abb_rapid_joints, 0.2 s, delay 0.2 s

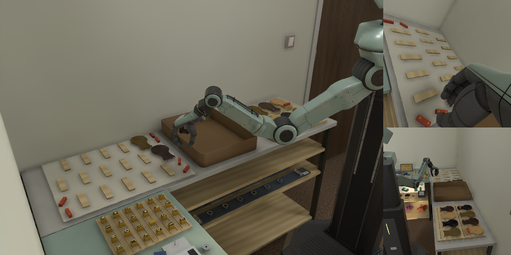R joints 31 48 77 -15 -91 20, 708 -410 153, 0 0 -100, 57 -82 0, 28, tips 20 32 149, 31 80 150, 8 79 150, -13 49 80. Torso joints 564. Base. Camera 1362 681 879, -48 -75 -45, -84 54 -2
MoveAbsJ [30.6,48.2,77.3,-14.7,-91.0,20.0], vmax, fine, tool0;
g_MoveTo 28.1;
Set_thumb [19.7,32.4,148.6];
Set_index [30.7,79.8,150.0];
Set_middle [8.3,79.4,150.0];
Set_ring [-13.3,48.8,79.7];
Set_torso [563.7];
Set_base [0.0,0.0,0.0];

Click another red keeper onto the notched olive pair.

MoveAbsJ [30.7,43.0,72.5,-15.1,-81.6,22.8], vmax, fine, tool0;
g_MoveTo 28.2;
Set_thumb [19.7,32.0,149.2];
Set_middle [8.2,79.5,150.0];
Set_ring [-13.4,49.4,79.0];
